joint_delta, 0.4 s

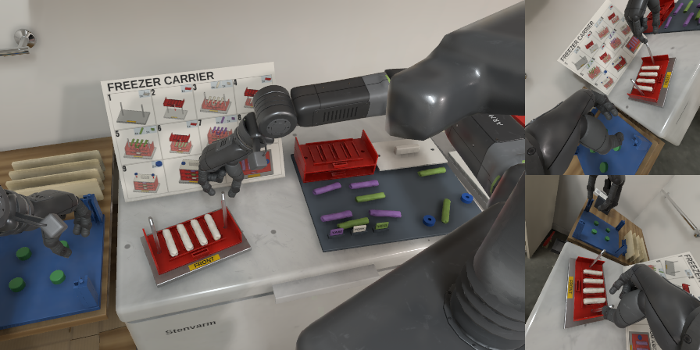R joints 91 29 -95 96 78 -50 20, 500 -6 167, 0 0 -100, 63 78 0, 14, tips 15 27 124, 15 67 125, 6 44 74, -10 40 66, -22 39 59. L joints 99 62 -102 93 107 -51 -21, 514 282 193, 0 -1 -100, -68 73 -1, 31, tips 15 -24 124, 23 -70 125, 6 -70 125, -10 -40 66, -21 -39 60. Torso joints 355. Base. Camera -43 246 782, 61 -39 -69, -54 -84 0

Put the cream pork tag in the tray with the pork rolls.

R500500500499501500499572t500463500i505536500m497548551r500500500l501500500 L500500500500500500500501t500500500i500500500m500500500r500500499l500500500 B500500500
